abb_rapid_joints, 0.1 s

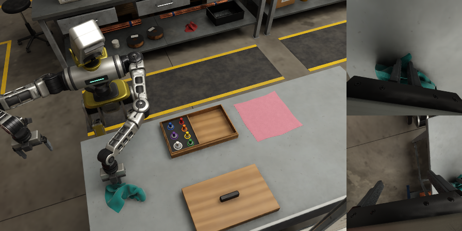R joints 112 71 -92 107 -77 105 -142, 389 -340 212, 0 0 -100, 0 100 0, 110. L joints 80 -5 -87 46 -108 79 -132, 572 -37 16, 18 -1 -98, 7 100 0, 15. Torso joints 365. Base. Camera 1214 143 1238, -61 13 -78, 30 95 -8
T_ROB_R: MoveAbsJ [111.8,70.6,-92.4,107.2,-77.4,105.0,-141.7], vmax, fine, tool0;
T_ROB_R: g_MoveTo 110.0;
T_ROB_L: MoveAbsJ [79.6,-5.0,-87.0,46.2,-107.9,78.7,-132.0], vmax, fine, tool0;
T_ROB_L: g_MoveTo 15.5;
Set_torso [365.2];
Set_base [0.0,0.0,0.0];

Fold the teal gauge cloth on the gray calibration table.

T_ROB_R: MoveAbsJ [111.7,70.5,-92.5,107.1,-77.4,105.0,-141.7], vmax, fine, tool0;
T_ROB_L: MoveAbsJ [79.3,-5.1,-87.2,45.7,-108.0,78.5,-132.2], vmax, fine, tool0;
T_ROB_L: g_MoveTo 14.0;
